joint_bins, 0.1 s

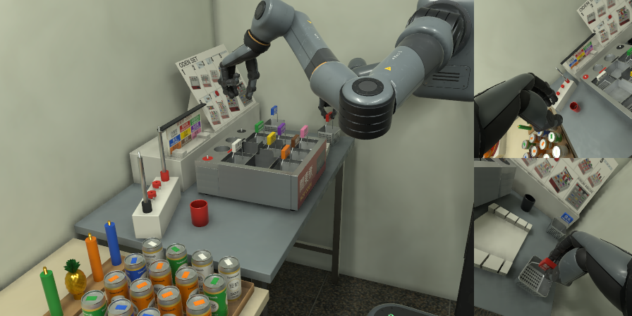R joints -4 59 -18 97 40 -40 24, 523 -451 125, -1 -1 -100, 100 -1 -1, 11, tips 17 32 124, 25 59 125, 6 59 125, -13 40 66. L joints 11 71 -3 136 56 -83 45, 507 289 421, 0 0 -100, -100 3 0, 28, tips 17 -25 124, 25 -69 124, 6 -69 125, -13 -40 66. Torso joints 786. Base. Camera -64 1277 741, 47 -78 -40, -87 -50 -5

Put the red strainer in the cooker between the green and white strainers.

128 128 128 128 128 128 128 0 128 132 127 128 129 128 128 126 127 128 128 128 128 128 128 128 128 128 128 72 128 128 128 128 128 128 128 128 128 128 128 128 128 128 128 128
